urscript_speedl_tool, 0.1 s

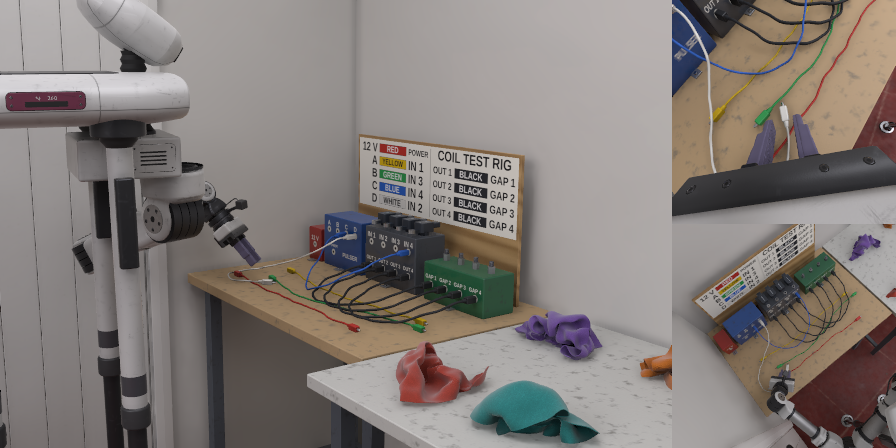R -222 548 2321, 63 76 -14, -22 1 -98, 26. Base. Camera 617, 0 19 98, 100 0 0

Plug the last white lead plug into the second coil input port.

speedl(in_tool([0.000, 0.000, 0.000, -0.01, 0.01, 0.02]), a=5)
rq_move(195)
set_base([0.000, 0.000, 0.00])
